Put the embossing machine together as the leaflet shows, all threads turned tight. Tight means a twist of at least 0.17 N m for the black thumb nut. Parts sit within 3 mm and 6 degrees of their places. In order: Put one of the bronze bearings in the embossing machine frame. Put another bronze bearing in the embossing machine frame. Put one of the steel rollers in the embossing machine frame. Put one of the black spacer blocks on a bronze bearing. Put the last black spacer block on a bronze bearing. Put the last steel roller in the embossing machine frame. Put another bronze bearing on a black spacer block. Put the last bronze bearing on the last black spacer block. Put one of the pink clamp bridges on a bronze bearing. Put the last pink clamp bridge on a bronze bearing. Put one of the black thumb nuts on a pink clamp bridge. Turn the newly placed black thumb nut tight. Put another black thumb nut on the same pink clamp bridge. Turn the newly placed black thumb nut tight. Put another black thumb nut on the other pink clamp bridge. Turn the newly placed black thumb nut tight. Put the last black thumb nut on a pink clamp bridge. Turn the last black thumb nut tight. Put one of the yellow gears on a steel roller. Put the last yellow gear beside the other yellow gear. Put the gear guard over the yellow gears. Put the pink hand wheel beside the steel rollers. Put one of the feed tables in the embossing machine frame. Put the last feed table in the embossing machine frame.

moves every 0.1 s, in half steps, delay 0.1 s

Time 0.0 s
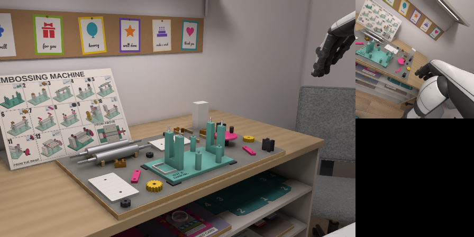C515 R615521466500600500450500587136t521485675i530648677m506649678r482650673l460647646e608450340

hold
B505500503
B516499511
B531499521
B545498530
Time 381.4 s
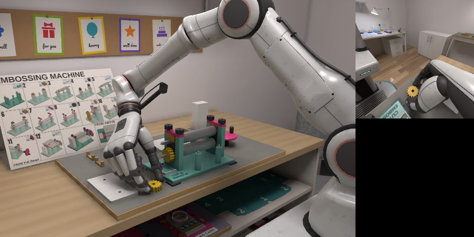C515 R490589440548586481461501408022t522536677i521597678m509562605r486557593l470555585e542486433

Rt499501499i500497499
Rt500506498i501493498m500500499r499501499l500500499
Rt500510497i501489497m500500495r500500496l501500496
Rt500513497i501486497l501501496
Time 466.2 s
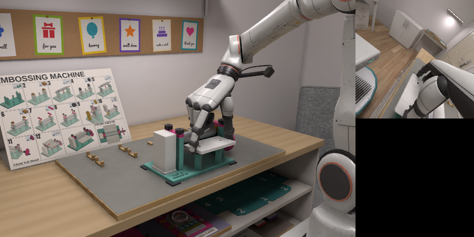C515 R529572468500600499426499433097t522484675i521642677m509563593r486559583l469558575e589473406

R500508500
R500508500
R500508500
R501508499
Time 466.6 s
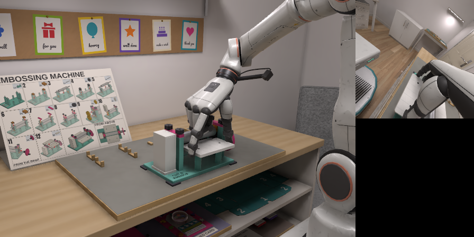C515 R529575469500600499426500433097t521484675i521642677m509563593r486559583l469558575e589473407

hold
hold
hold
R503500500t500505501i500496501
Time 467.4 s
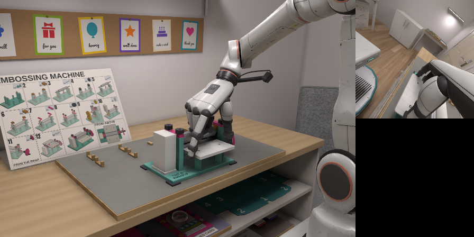C515 R529576469500600499426499433099t521483675i521644677m509563593r486559583l469558575e588474407

Ri500502500
Ri500503500
hold
hold
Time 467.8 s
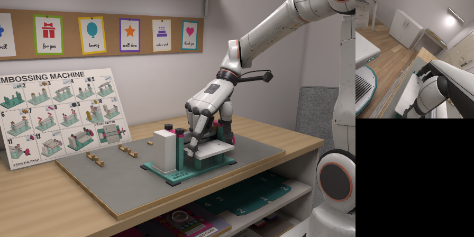C515 R529576469500600499426500433100t521483675i521647676m509563593r486559583l469558575e589473407

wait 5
Rt500502500
hold
hold
hold
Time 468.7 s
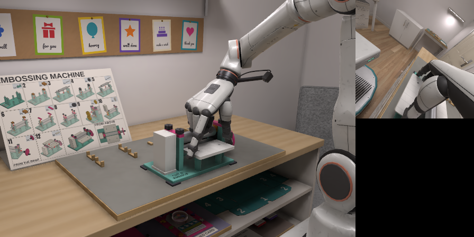C515 R529576469500600499426500433100t521484674i521648676m509563593r486559583l469558575e589473407

hold
Rt500501500
Rt499498499
Rt499496498
Rt499496498
Rt500500501m500500502r500499502l500499502
Rt501503502i501503499m500499507r500500504l500500504
Ri501502500m500500508r500500505l500500504
Rt501502501i501501500m500500508r500500505l500500504
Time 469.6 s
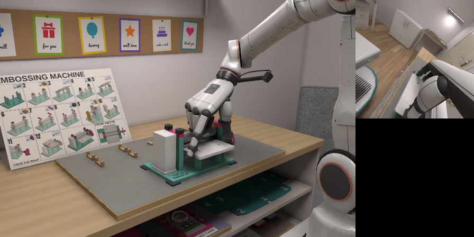C515 R529576469500600499426500433102t520482674i521648676m509562596r486559585l469558577e589473407

hold
Ri500499500m500499502r500500503
Rr500499502l501499501
Rt501501501l501499501
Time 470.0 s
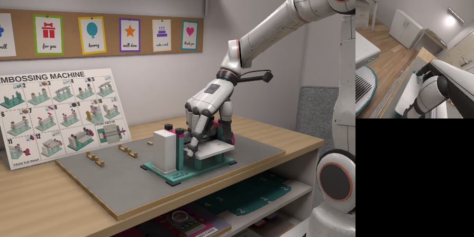C515 R529576469500600499426500433101t521483675i522649676m509562604r486559590l469558581e589473407

Rr500499501l501499501
Rt501502500r500499501l501499501
hold
Rt500501500l500499501
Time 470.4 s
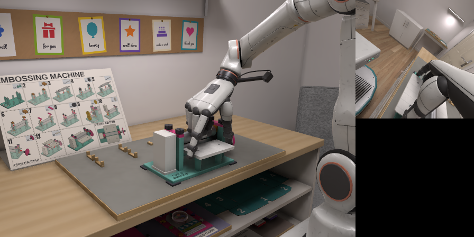C515 R529576469500600499426500433100t522484675i522649676m509562603r486557592l470556582e589474407

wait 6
Rt499501500
hold
hold
hold
hold
hold
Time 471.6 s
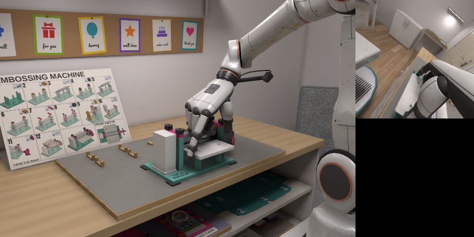C515 R529576469500600499426500433100t521484675i522649676m509562603r486557592l469555583e589473407

hold
Rt501504500
Rt501505501
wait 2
R501498501
hold
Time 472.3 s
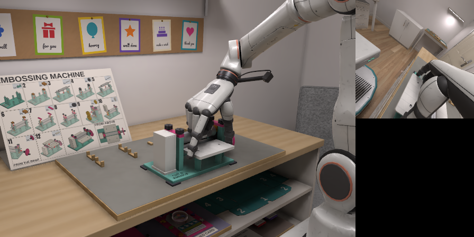C515 R529576469500600499426499433098t522486675i522649676m509562603r486557592l469555583e589474407

R503496500
R501490499
R501482499
R501480499
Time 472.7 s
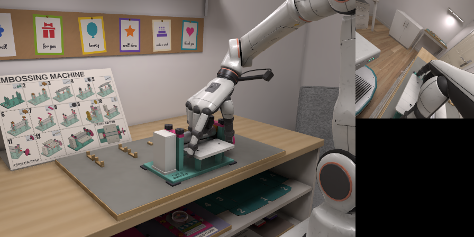C515 R529574469500600499426499433097t522487675i522649676m509562603r486557592l469555583e589473407

R506472494
R514462483
R528450465t499500500
R545444446t500496500m500500501r500500501l501500501
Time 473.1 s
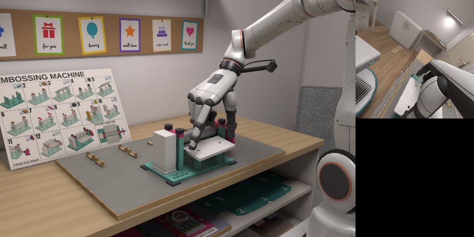C515 R531567467500600500426499433095t522489676i522649676m509561603r486557592l469555583e590473403

R558440433m500500502
R561442431t500497500
R555448436l500500501
R546456447
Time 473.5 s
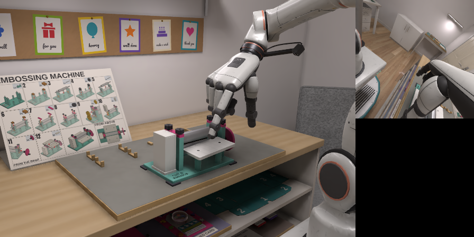C515 R543554452499600501426500433100t522484675i522649676m509561605r486557593l470555584e597473384

R530470465
R513488485
R503498497
hold
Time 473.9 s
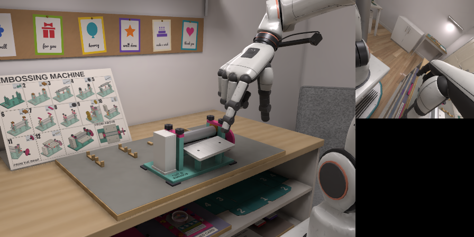C515 R549549446499600500426500433099t522485675i522649676m509561605r486557593l470555584e600476374

hold
hold
R501500501501500499500
hold
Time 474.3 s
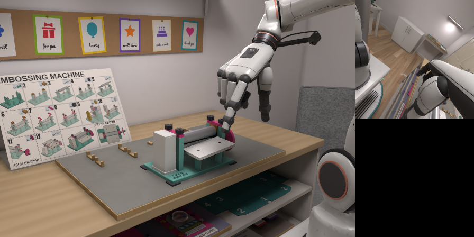C515 R549549446500600499426500433099t522485675i522649676m509561605r486557593l470555584e600475374

R500500503500500500500
hold
R500500500
hold
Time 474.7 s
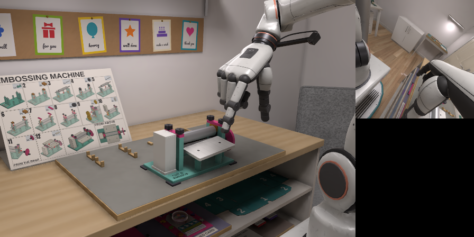C515 R549549446500600500426500433099t521485675i522649676m509561605r486557593l470555584e600475375

hold
hold
hold
hold
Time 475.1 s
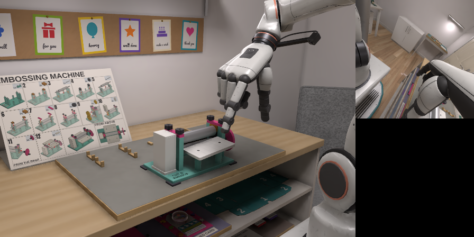C515 R549549446500600500426500433099t521485675i522649676m509561605r486557593l470555584e600475375

hold
hold
hold
hold
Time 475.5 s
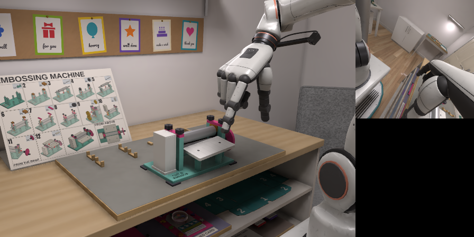C515 R549549446500600500426500433099t522485675i522649676m509561605r486557593l470555584e600475375

hold
hold
hold
hold
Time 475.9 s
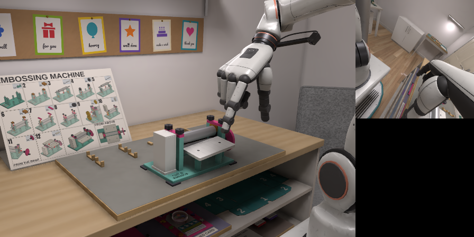C515 R549549446500600500426500433099t522485675i522649676m509561605r486557593l470555584e600475375

hold
hold
hold
hold
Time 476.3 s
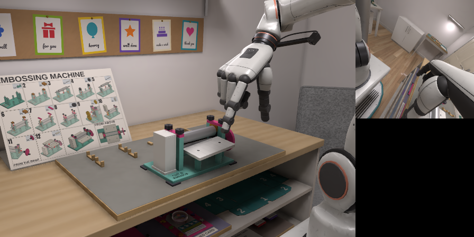C515 R549549446500600500426500433099t522485675i522649676m509561605r486557593l470555584e600475375

hold
hold
hold
hold
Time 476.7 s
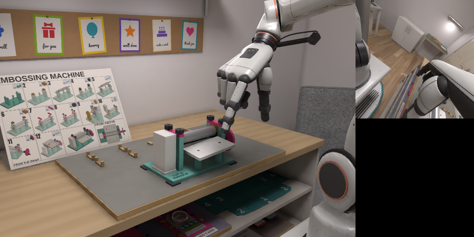C515 R549549446500600500426500433099t521485675i522649676m509561605r486557593l470555584e600475375

hold
hold
hold
hold
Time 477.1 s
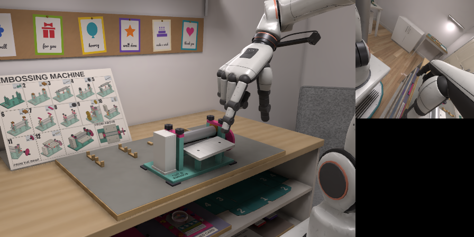C515 R549549446500600500426500433099t521485675i522649676m509561605r486557593l470555584e600475375

hold
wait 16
R489518505
R474540511
R463558516
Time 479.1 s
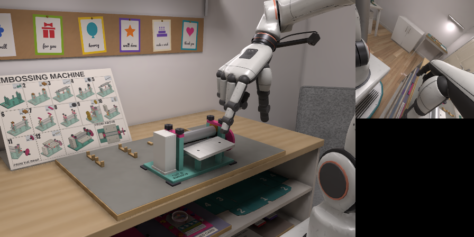C515 R548551447500600500426500433099t522485675i522649676m509561605r486557593l470555584e600475376

R456568520
R453572520
R454568519
R463552519
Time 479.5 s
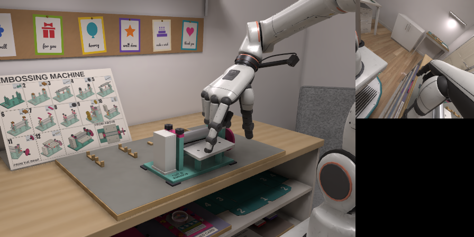C515 R538565451502600499426501432099t521485675i522649676m509561605r486557593l470555584e597473386

R474536519
R487518512
hold
R500498500
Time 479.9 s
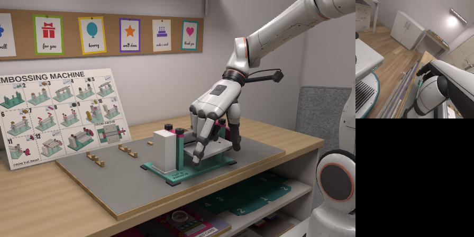C515 R532574454501600499426500432099t521485675i522649676m509561605r486557593l470555584e594473394

hold
hold
hold
hold
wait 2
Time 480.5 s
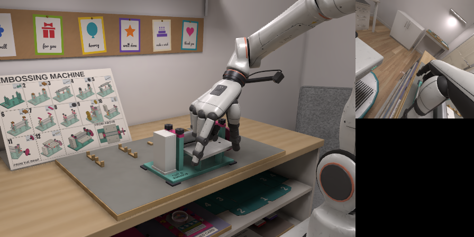C515 R532574454500600500426500433099t521485675i522649676m509561605r486557593l470555584e594473394

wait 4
R500500503
R497500506
R496500504
R497498503
R498498504
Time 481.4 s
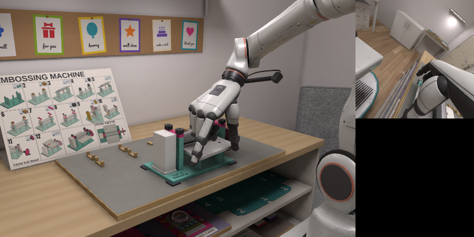C515 R531574455500600500426500433099t521485675i522649676m509561605r486557593l470555584e594473395

hold
hold
R500500500
R499500501
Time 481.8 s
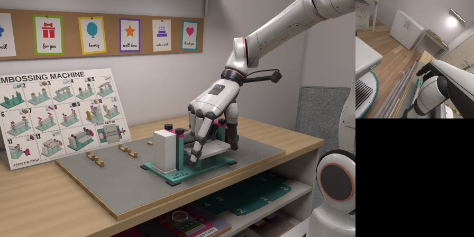C515 R531574456500600500426500433099t521485675i522649676m509561605r486557593l470555584e594473395

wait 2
R501498501
hold
R500500500
R500500500
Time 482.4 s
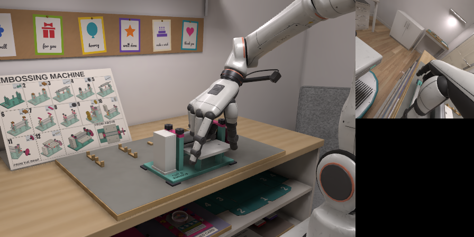C515 R531574456500600500426500433099t521485675i522649676m509561605r486557593l470555584e594473396

hold
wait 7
R510484487
R520468478
R525448471
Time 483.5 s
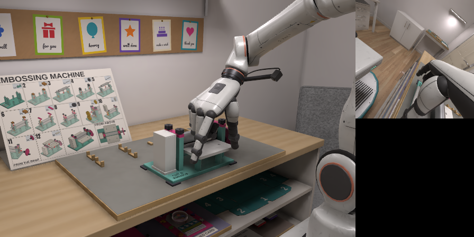C515 R532572454500600500426500433099t521485675i522649676m509561605r486557593l470555584e594473394

R525434471
R525426471
R526426472
R523436475
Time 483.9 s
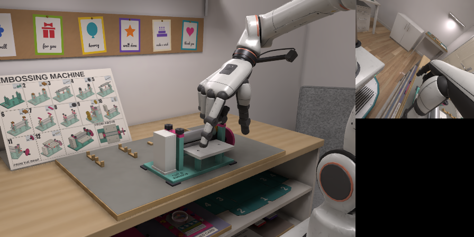C515 R537557448500600501426500433099t521485675i522649676m509561605r486557593l470555584e599474383

R516452482
R507472490
R503492497
hold
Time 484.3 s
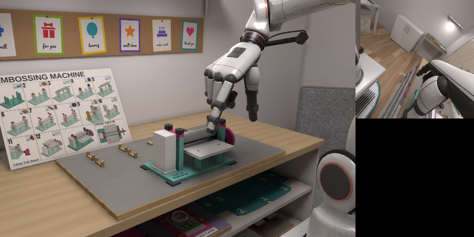C515 R540549445500600501426500433099t521485675i522649676m509561605r486557593l470555584e602475376

hold
hold
hold
hold
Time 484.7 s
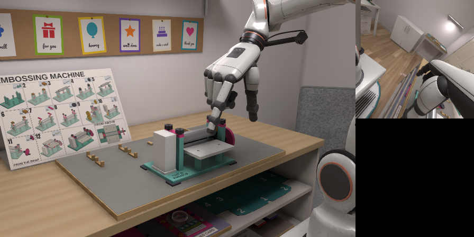C515 R540549445500600500426500433099t521485675i522649676m509561605r486557593l470555584e602475377

hold
hold
hold
hold
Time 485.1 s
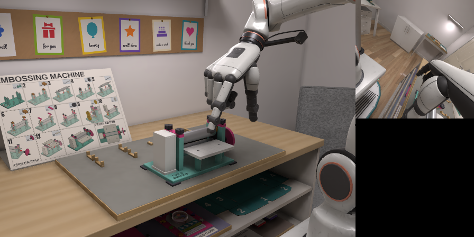C515 R540549445500600500426500433099t521485675i522649676m509561605r486557593l470555584e601475377

hold
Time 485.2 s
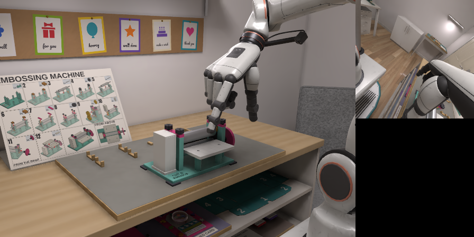C515 R540549445500600500426500433099t521485675i522649676m509561605r486557593l470555584e601475377

hold
hold
hold
hold
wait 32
done
